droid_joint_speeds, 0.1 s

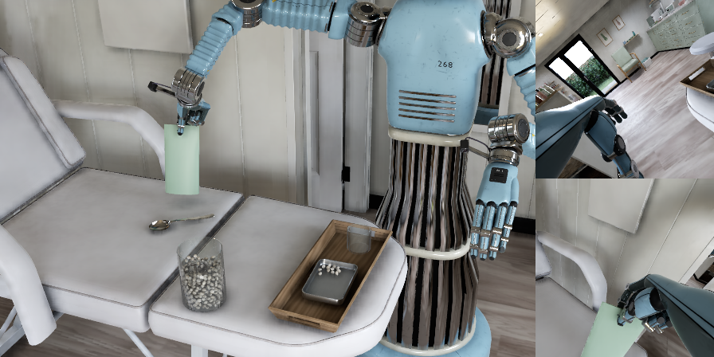R joints 74 97 -103 81 -95 94 -5, 276 -652 225, 19 -29 -94, -97 -23 -13, 0, tips 16 81 126, 26 94 127, 7 97 126, -9 65 58, -21 63 51. L joints 15 35 -10 125 17 -80 31, 514 211 184, 0 0 -100, -100 0 0, 108, tips 16 -23 126, 25 -155 127, 6 -155 127, -11 -156 122, -28 -156 103. Torso joints 407. Camera 1861 310 1002, -81 -36 -46, -39 92 -4

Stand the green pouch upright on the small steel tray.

[0.03, 0.09, 0.17, 0.42, 0.61, 0.23, 0.89, 1.00, 0.000, 0.000, 0.000, 0.000, 0.000, 0.000, 0.000, 0.000, 0.000, 0.000, 0.000, 0.000, 0.000, 0.000, 0.000, 0.00, 0.00, 0.00, 0.00, 0.00, 0.00, 0.00, 0.00, 0.000, 0.000, 0.000, 0.000, 0.000, 0.000, 0.000, 0.000, 0.000, 0.000, 0.000, 0.000, 0.000, 0.000, 0.000, 0.000]
